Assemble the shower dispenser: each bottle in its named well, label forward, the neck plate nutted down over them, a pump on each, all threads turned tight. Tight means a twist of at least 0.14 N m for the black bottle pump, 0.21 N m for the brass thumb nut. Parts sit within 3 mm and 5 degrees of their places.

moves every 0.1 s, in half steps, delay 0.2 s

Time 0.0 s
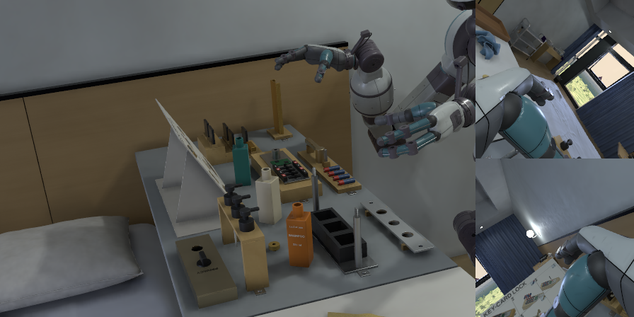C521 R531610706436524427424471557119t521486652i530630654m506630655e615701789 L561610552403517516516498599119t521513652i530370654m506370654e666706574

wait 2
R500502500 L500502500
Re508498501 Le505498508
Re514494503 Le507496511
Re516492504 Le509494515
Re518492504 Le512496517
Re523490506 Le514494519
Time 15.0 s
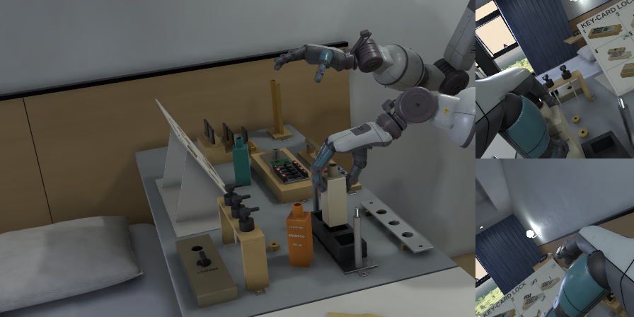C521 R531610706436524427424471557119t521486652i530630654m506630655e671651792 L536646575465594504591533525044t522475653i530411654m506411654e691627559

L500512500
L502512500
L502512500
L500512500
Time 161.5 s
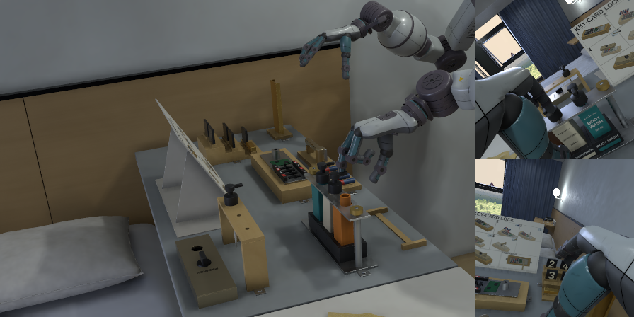C521 R555619739462584462408460504119t521486652i530630654m506630654e681636823 L552643580464593491590537522041t521484653i522400655m509445592e692577530

hold
L503500494
L502494496i497506499
L494480499500492498500i497506500
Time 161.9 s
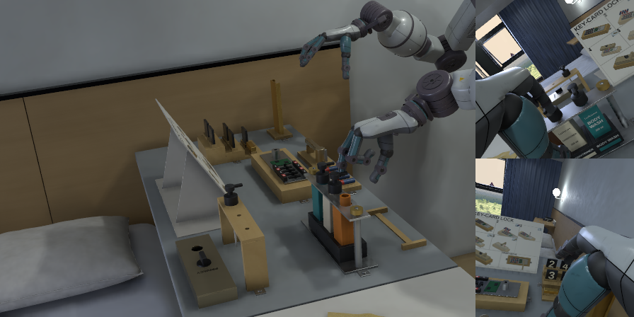C521 R555619739462584462408460504119t521486652i530630654m506630654e681636823 L552643579464593492590537522041t521484653i522400654m509445592e692576530

L482462500500488498500t500499500i498504500
L461452496502478496500t501495500i500502500e471576529
L441450495503468494500t500495500i500501500e451632557
L430462499505464489500t500495500e425662583
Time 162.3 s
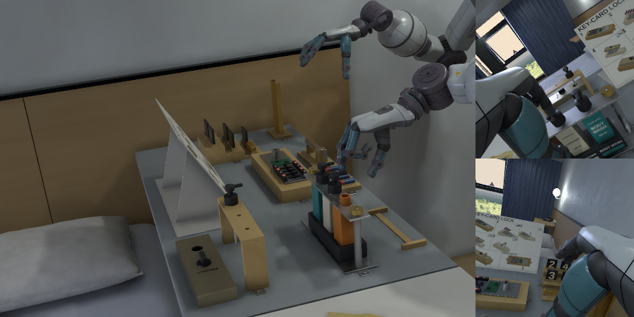C521 R555618739462584462408460504119t521486652i530630654m506630654e680636823 L550638579465593490590536526037t521483653i522407654m509445592e691578531

L422472501503464490500t500501500i500499500e402632588
L422484501503462490500t501497500i501504500e387592581
L418484500503460492500t500499500i500501500
L409490496505456489500t500498500i500502500
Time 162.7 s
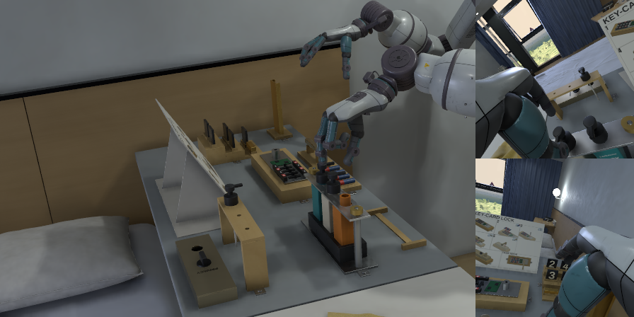C521 R555619738462584462408460504119t521486652i530630654m506630654e681636823 L536631578474596486583529548033t521479653i522407654m509445592e678603544

L399492495507452489500i500498500
L385502495509444489500t500499500i500499500
L373512494511438489500
L375516496511440491500e339472626
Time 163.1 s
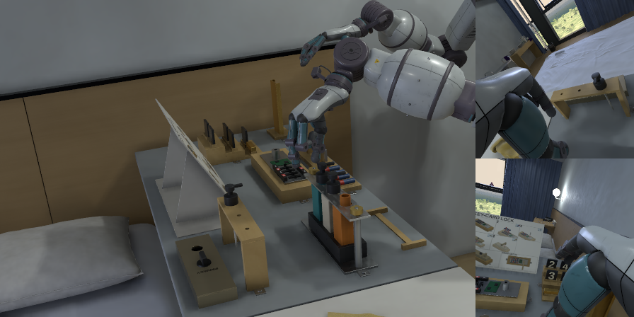C521 R556618739462584462408460504119t521486652i530630654m506630654e680636823 L519629577486598485566520573031t521477653i522408655m509445592e652614561

L385512495509446493500e357454620
L401512493510450495500e374444616
L415510496508458497500
L427510497506464499500
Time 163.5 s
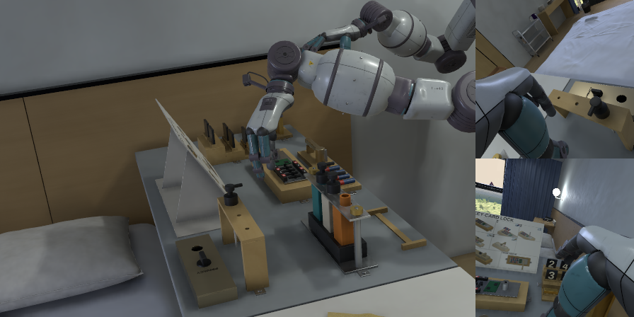C521 R555619739462584462408460504119t521486652i530630654m506630654e680636823 L495633575498600492533508594030t521477653i522408655m509445592e620610586

L433508496506466499500
L441508495506472501500
L452504499502478502500
L474502498500486502500
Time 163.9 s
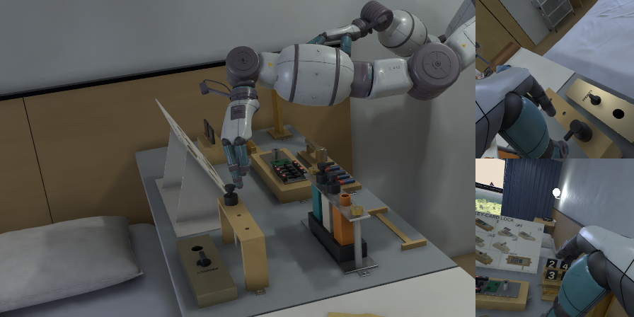C521 R555618739462584462408460504119t521486652i530630654m506630654e680636823 L481635574502600499507501600030t522477653i522408655m509445592e600595605

hold
L498498498
hold
hold
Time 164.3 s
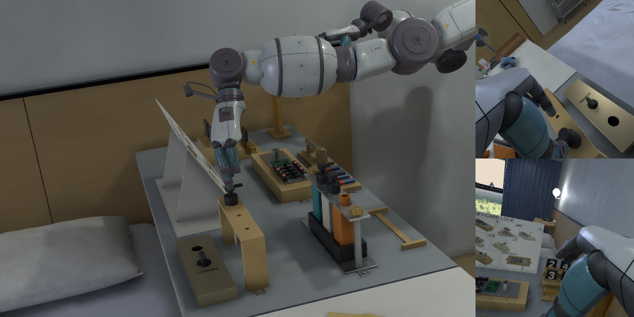C521 R555619739462584462408460504119t521486652i530630654m506630654e681636823 L476635574501600500499500600030t521477653i522408655m509445592e591581614

L495506507500502502500
L493518511500504502500
L491536511500504502500
L493548507500504502500
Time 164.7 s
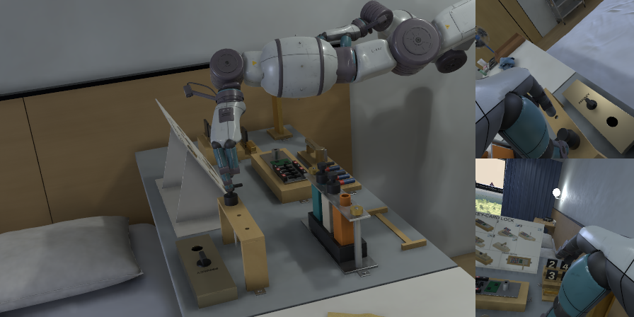C521 R555618739462584462408460504119t521486652i530630654m506630654e681636823 L476636575500600500500500600030t521477653i522408655m509445592e591581614

L494548505
L498538502500502502500
L498520502
hold
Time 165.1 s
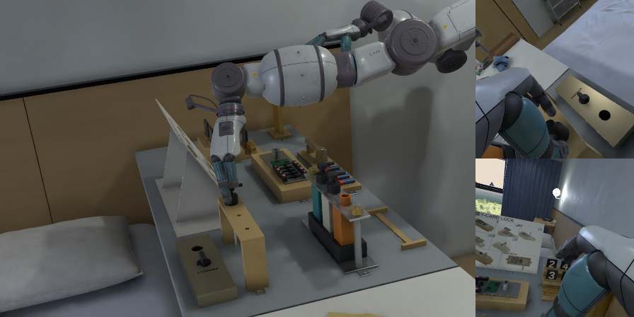C521 R555619739462584462408460504119t521486652i530630654m506630654e681636823 L474645576500600500502500600030t521477653i522408655m509445592e591582617

hold
hold
hold
L502502498
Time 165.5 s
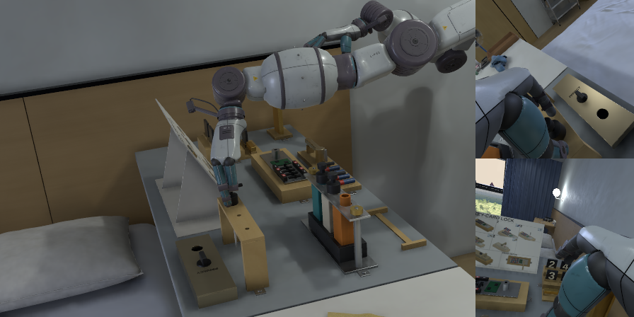C521 R555618739462584462408460504119t521486652i530630654m506630654e681636823 L474646576499600500503500600030t521477653i522408655m509445592e591583618

Lt500499500i500501500
Lt500495500i500505500
Lt500492500i501508500
Lt500490500i501510500
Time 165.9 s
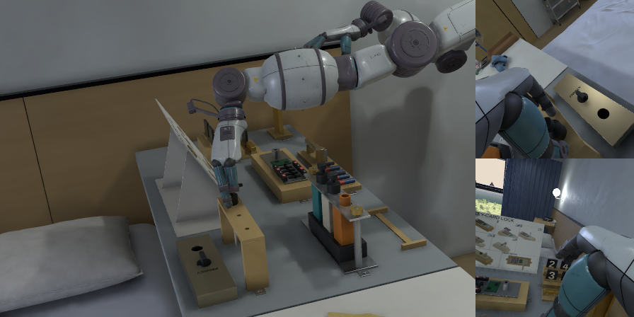C521 R555618739462584462408460504119t521486652i530630654m506630654e681636823 L474647576499600500502500600029t522476653i522408655m509445592e591583617

Lt500490500i501510500
Lt500492500i501504500
L502500500t500501500
Lt501496498i501507498m500500498
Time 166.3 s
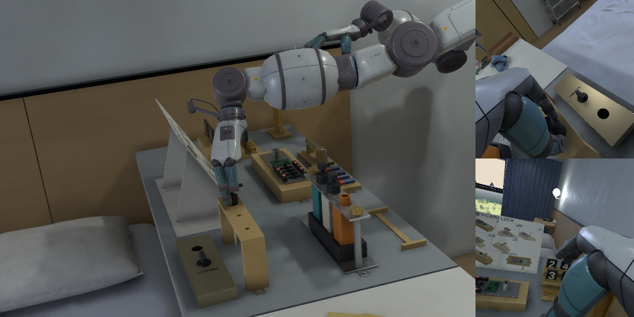C521 R555618739462584462408460504119t521486652i530630654m506630654e681636823 L474647576499600500502500600015t522467653i523418655m509445592e591583617

Lt501491497i501513496m500501496
L498500500t501488497i501513497
Lt501487497m500500496
L500492500i502512497m500500496
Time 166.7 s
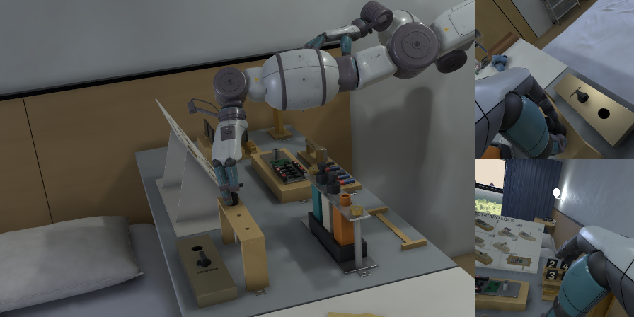C521 R555618739462584462408460504119t521486652i530630654m506630654e681636823 L475647576499600500502500600014t522467653i523420654m509446589e591584617

L500484500t501487497m500500496
L500460500m500500496
L500434500
L502406500m500500496
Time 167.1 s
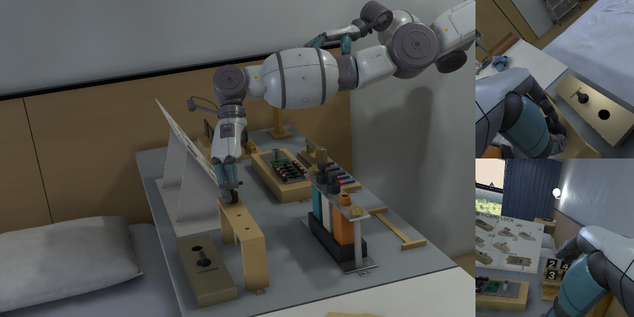C521 R555618739462584462408460504119t521486652i530630654m506630654e681636823 L475645576499600500502500600013t522466653i523420655m509446585e592584616

L502392498
L506390497500508500500
L512402497500518500500m500499498
L523432492500534498500e536534436
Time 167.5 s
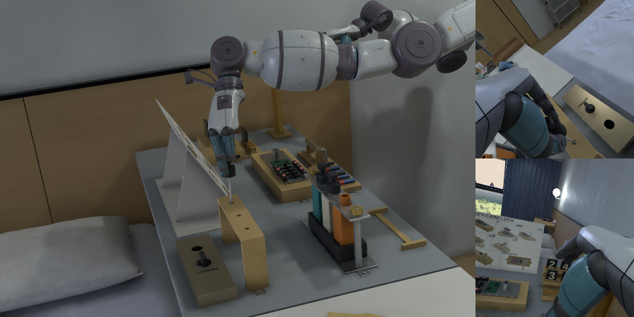C521 R555618739462584462408460504119t521486652i530630654m506630654e681636823 L475625576498600500503500600013t522466653i523420655m509446580e592583613

L533456487502548498500
L544478482502564498500
L552490481502574500500
L555496483500578500500
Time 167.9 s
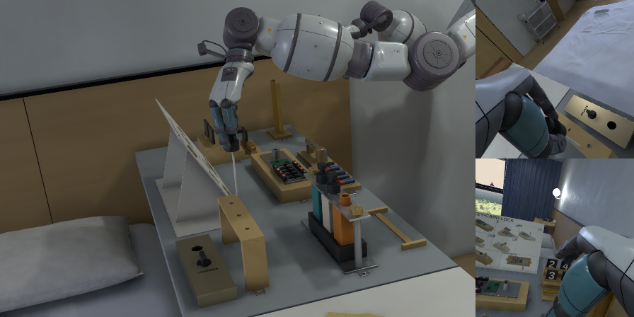C521 R555619739462584462408460504119t521486652i530630654m506630654e681636823 L480612574499600500529500596014t522466653i523420655m509445579e599588601

L555496483500578500500
L553498483502578500500e586526410
L552498481504578500500
L552498481504578500500
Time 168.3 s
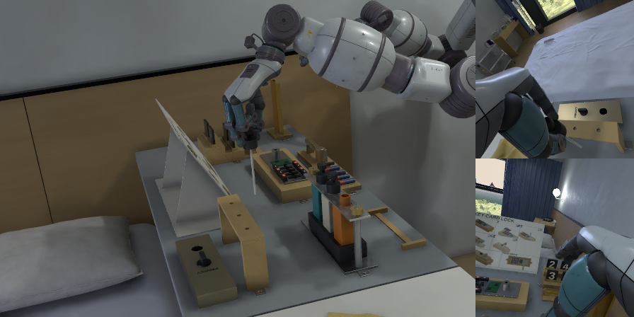C521 R556618739462584462408460504119t521486652i530630654m506630654e681636823 L491611571499600498574502568014t522466653i523420655m509445579e616600583

L552498481502578500500
L553498483502580500500
L553496483504580500500
L553496483504578500500
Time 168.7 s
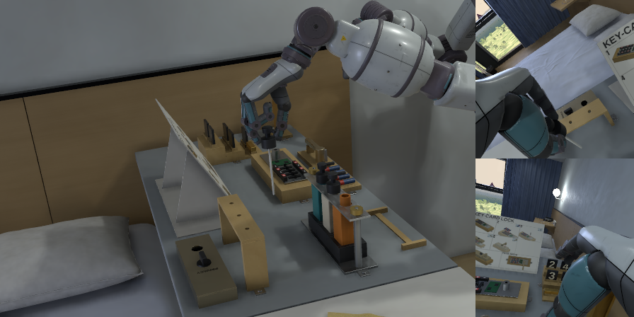C521 R555618739462584462408460504119t521486652i530630654m506630654e681636823 L501610568499600498598502520014t522466653i523420655m509445579e631602567

L552498481504578500500
L550498481504578500500
L550498481504578498500
L550498481502578498500
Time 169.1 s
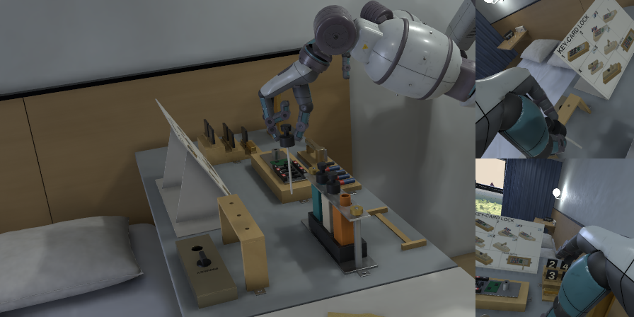C521 R556618739462584462408460504119t521486652i530630654m506630654e681636823 L512609565498600499594501466014t522466653i523420655m509445579e640599558

L551498483502578500500
L553498483502578498500
L552496481502578498500
L550496481502578498500
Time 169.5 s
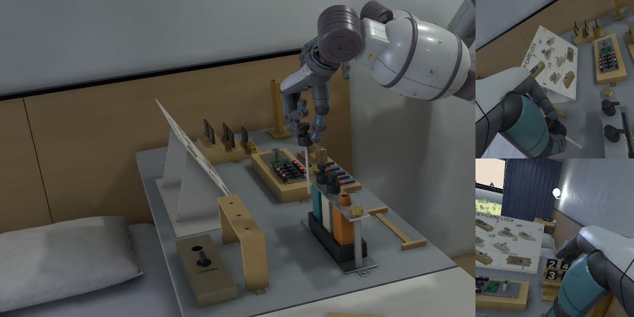C521 R555618739462584462408460504119t521486652i530630654m506630654e681636823 L522609562498600500563501422014t522466653i523420655m509445579e640594555

L551498483500578498500e477450492
L547500486500574496500t502487497e488436479
L543498486500564496500e496432474
L533502489502548496500e496448482
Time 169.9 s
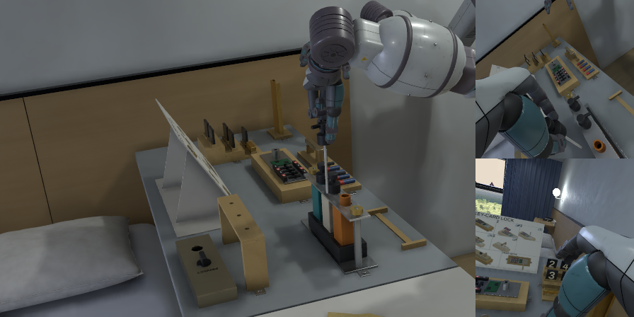C521 R555618739462584462408460504119t521486652i530630654m506630654e681636823 L533608559497600500513500401014t522466653i523420655m509445579e636588555

L521500490502532498500e499462488
L510502495e499480494
L504504498500504498500
L500500500
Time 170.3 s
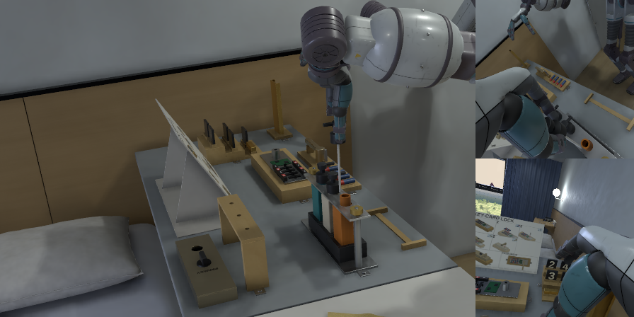C521 R555618739462584462408460504119t521486652i530630654m506630654e680636823 L539608556499600501483501401014t522466653i523420655m509445579e636577550

hold
hold
L502500502
L502500504500502500500e506492495
L507502505e507488491
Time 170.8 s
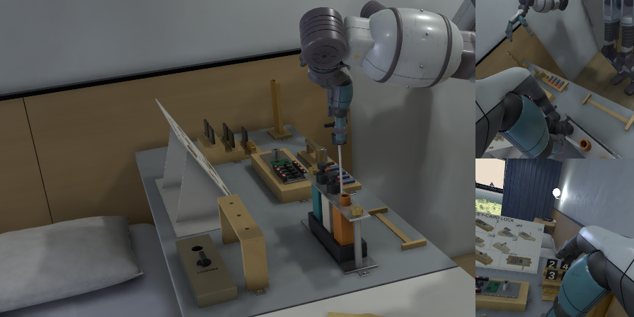C521 R555618739462584462408460504119t521486652i530630654m506630654e680636823 L539608556499600501482501402014t522466653i523420655m509445579e635576550

L507504505502502498500e507488491
L509514505
L504526504
L502540502
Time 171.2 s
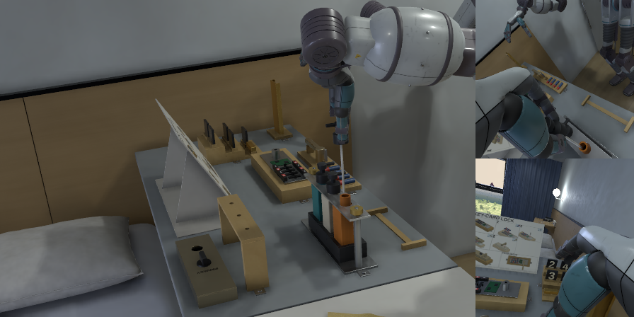C521 R556618739462584462408460504119t521486652i530630654m506630654e681636823 L540609558500600501481501402014t522466653i523420655m509445579e637574549

L500556500
L500574500
L500578500
L500582500
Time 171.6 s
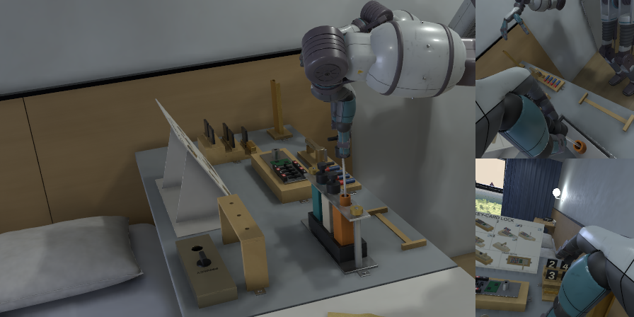C521 R555619739462584462408460504119t521486652i530630654m506630654e680636823 L541618558500600501481501402014t522466653i523420655m509445579e638577549

L500578500
L500562500
L500542500
L500518500
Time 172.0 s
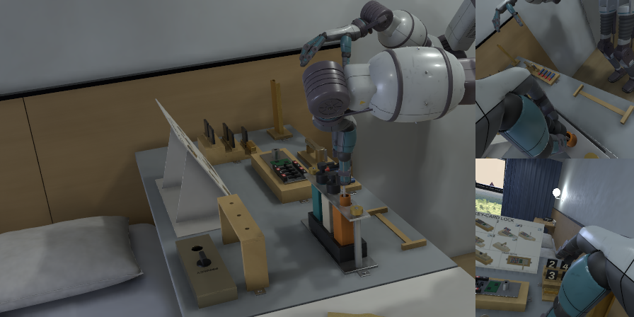C521 R555618739462584462408460504119t521486652i530630654m506630654e680636823 L540634558501600502481502402014t522466653i523420655m509445579e638583551

hold
hold
hold
hold
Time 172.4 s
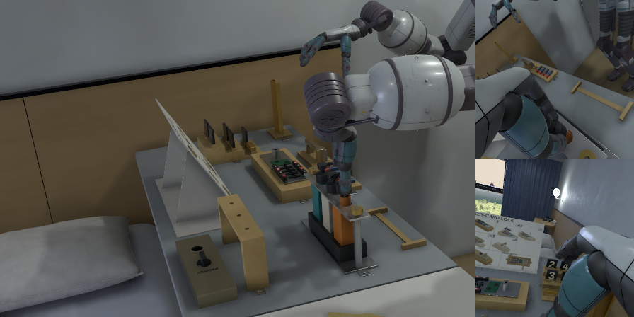C521 R555618739462584462408460504119t521486652i530630654m506630654e680636823 L540638558500600501481501402014t522466653i523420655m509445579e638585551

L500502500
L502506500
L504508500502500502500
L504510498
L502510498
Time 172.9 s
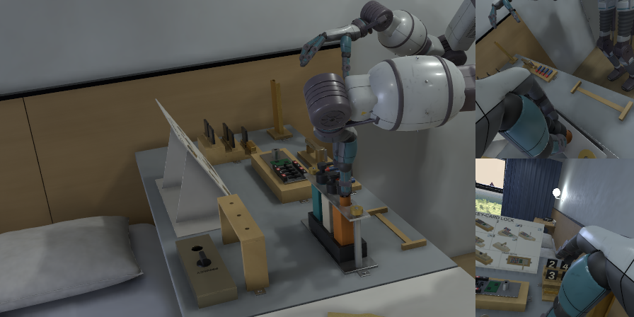C521 R555618739462584462408460504119t521486652i530630654m506630654e680636823 L541639558500600501481501402014t522466653i523420655m509445579e639585551

L500512500
L498512500
L498512500
L500510500e498496500
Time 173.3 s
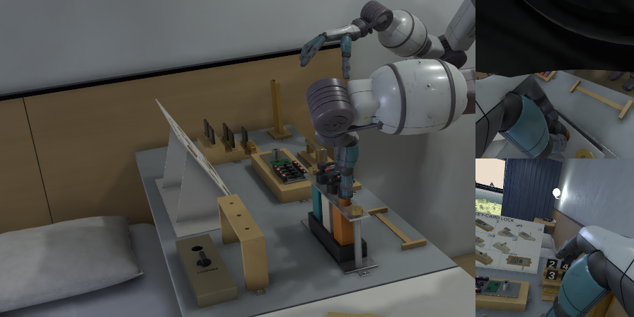C521 R555618739462584462408460504119t521486652i530630654m506630654e680636823 L541641558500600502481502402014t522466653i523420655m509445579e639586551

L500510500
L500506500
hold
L500506500
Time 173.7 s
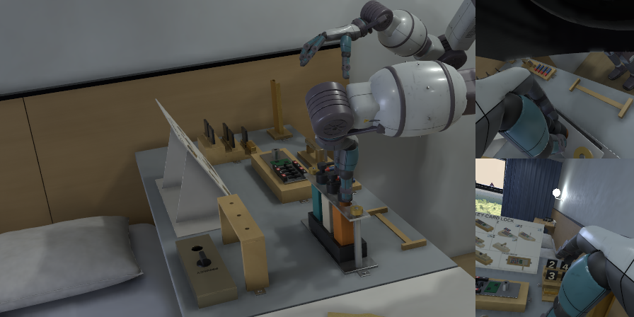C521 R555618739462584462408460504119t521486652i530630654m506630654e680636823 L541643558499600502481502402014t522466653i523420655m509445579e639586551

hold
hold
L500500500
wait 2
R500500500
L500502500
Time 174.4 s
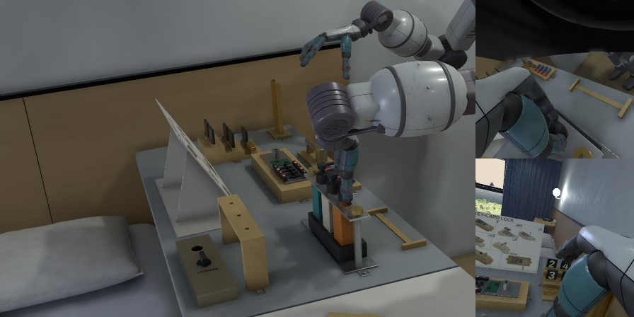C521 R556619739462584462408460504119t521486652i530630654m506630654e681636823 L541643558499600502481502402014t522466653i524420655m509445579e639586551

hold
L500502500500514500500
L500502498500536500500
L498502498500556500500
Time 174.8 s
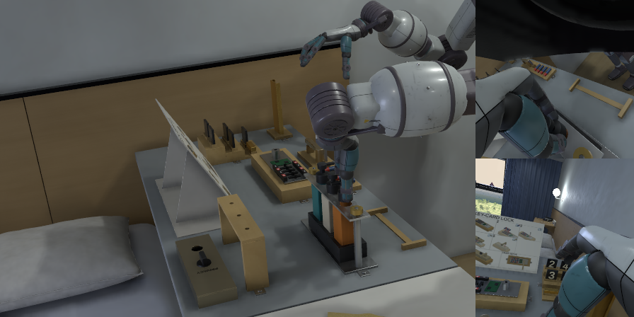C521 R556619739462584462408460504119t521486652i530630654m506630654e681636823 L541643558499600502481502402014t522466653i523420655m509445579e639586551

L496502500500562498500e441476534
L498500500498550498500
L500500498498526498500
hold
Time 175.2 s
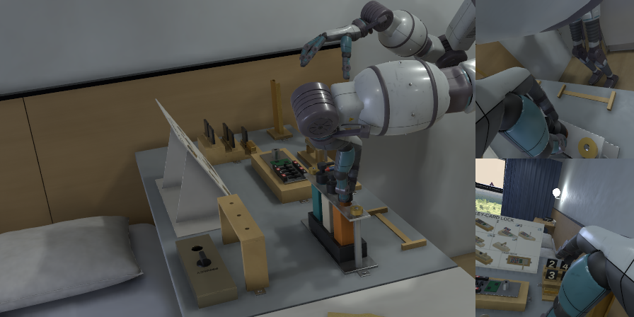C521 R556619739462584462408460504119t521486652i530630654m506630654e681636823 L541643558500600503451502413014t523466653i523420654m509445579e630584557

L500500498500502500500
hold
hold
Lt501490498i501509498e500488498
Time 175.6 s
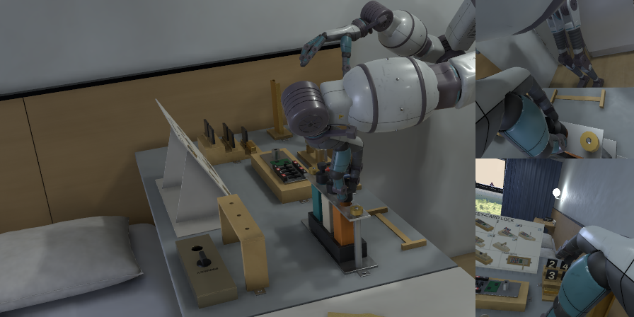C521 R556618739462584462408460504119t521486652i530630654m506630654e681636823 L541643557500600502441502419014t523466653i523420654m509445579e628582558

L500502500t500497499i500503499
Lt500501500i500499500
hold
Lt500501500
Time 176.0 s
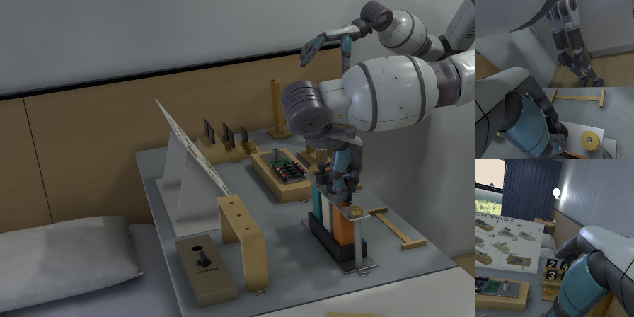C521 R555618739462584462408460504119t521486652i530630654m506630654e681636823 L541642557500600502441502419014t523467653i523420655m509445579e628580558

L500498500
L500486500t500502500i500499500
L500470500500498500500t500506500i499493500m500500502e503478488
L500454500502488500500t499509500i498489500m500501507e510466479
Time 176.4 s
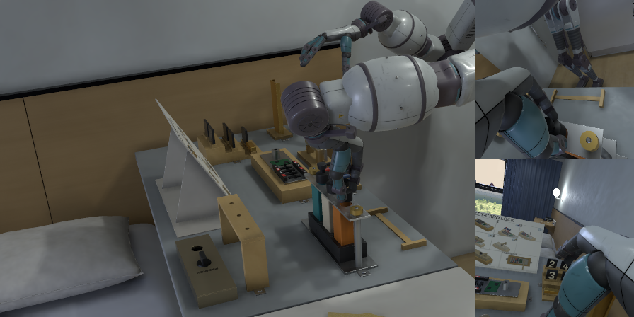C521 R556619739462584462408460504119t521486652i530630654m506630654e681636823 L541643557500600502441502419017t523468653i523418655m509445579e628581558

L504450498504472498500t499511501i498488500m500500507e519470472
L506464495508450495500t499511501i499489500m500500508
L507482491510430495500t500507500m499500507
L507498491514416497500m499501506
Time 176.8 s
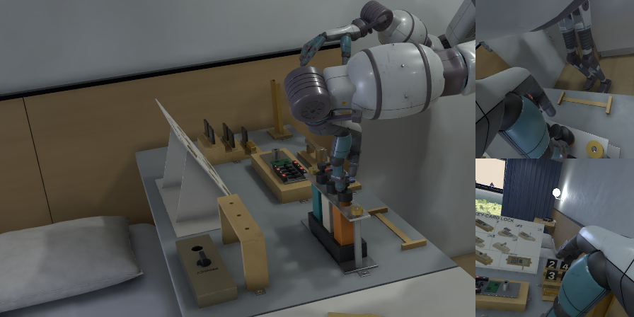C521 R555618739462584462408460504119t521486652i530630654m506630654e681636823 L541634557501600503452503412033t522479653i521406655m509445585e630575554

L509502491514408501500m500500503
L511504491516406502500e632486427
L513502491515406507500m500500501
L513502493515408509500
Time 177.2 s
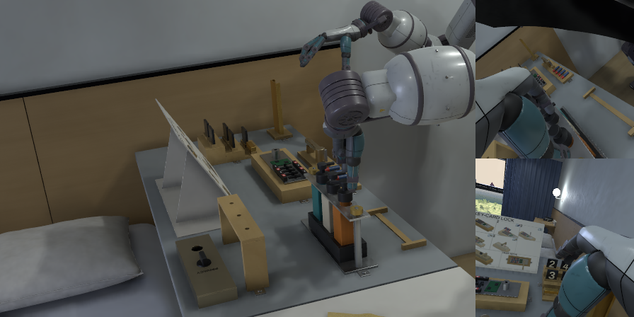C521 R555619739462584462408460504119t521486652i530630654m506630654e681636823 L542633556499599511508511401040t522484653i521401655m509446592e645577544

L512502497513412511500
L512502497511416511500
L510504497509418511500
L508504497507432511500
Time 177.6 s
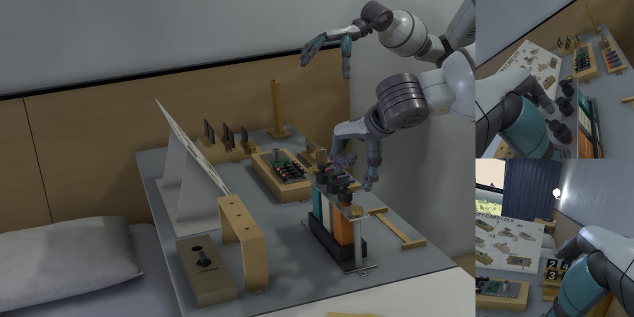C521 R556618739462584462408460504119t521486652i530630654m506630654e681636823 L544634555487598515563520425041t522484653i521401655m508446593e672567531

L506504499505456510500
L504502500503476506500
L502502500500484504500
L500502500500486504500
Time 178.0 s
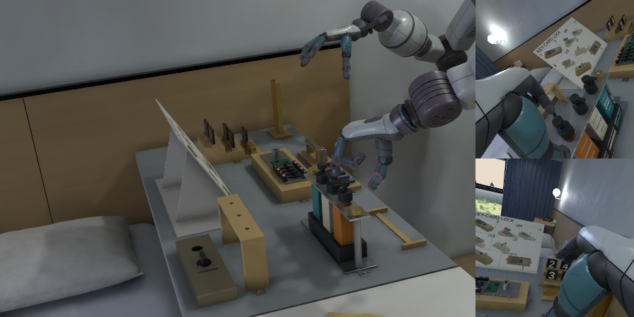C521 R556619739462584462408460504119t521486652i530630654m506630654e681636823 L545634555476596512586527457041t522484653i521401655m508446593e685552527

L502502500500484504500
L502500498500484502500
L502500500500484502500
L502502500500486502500
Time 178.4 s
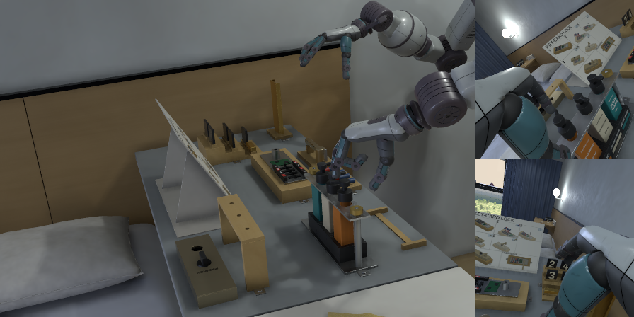C521 R555619739462584462408460504119t521486652i530630654m506630654e681636823 L545634554472596510590529467041t522484653i521401655m508446593e687548526

L502502500500486502500
L502502500500484502500
L502500500500484502500
L502500500500486504500
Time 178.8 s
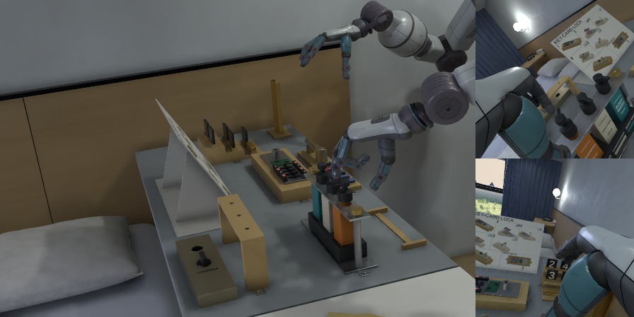C521 R555619739462584462408460504119t521486652i530630654m506630654e681636823 L546634554471595507592530476041t522484653i521401655m508446593e688546526

L502502500500486502500
L502504502500484502500
L500502500500484502500
L500500500500484504500
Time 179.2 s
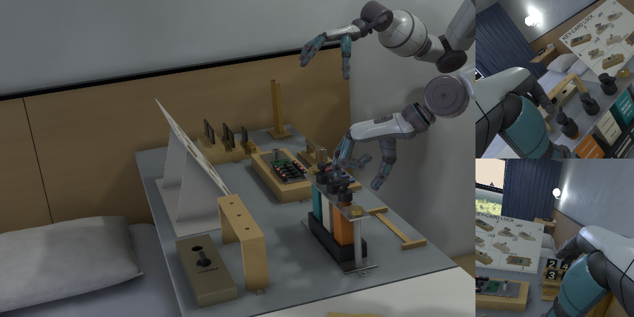C521 R556619739462584462408460504119t521486652i530630654m506630654e681636823 L546635554469595504594532486041t522484653i521401655m508446593e688544526

L500500500500484504500
L500500500500484504500
L500502500500484502500
L502502500500484502500
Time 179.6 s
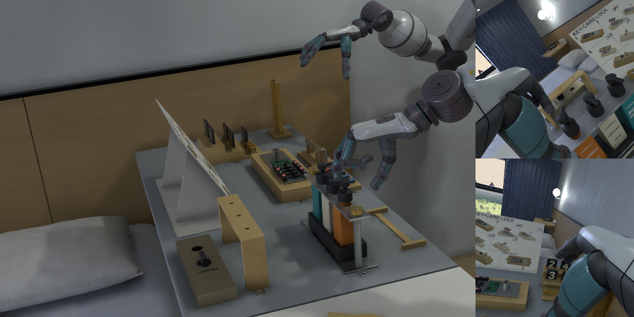C521 R556619739462584462408460504119t521486652i530630654m506630654e681636823 L546635554466594501594534497041t522484653i521401655m508446593e689544526

L502502500500484502500
L500502500498484502500
L500510502498480502500
L502522502498472504500
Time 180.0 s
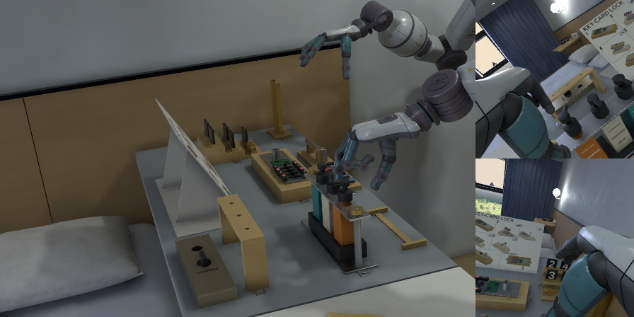C521 R555619739462584462408460504119t521486652i530630654m506630654e681636823 L547635554465594498593535507041t522484653i521401655m508446593e689544526

L504530502498474504500
L502530500
L500520500500496502500
L500510500
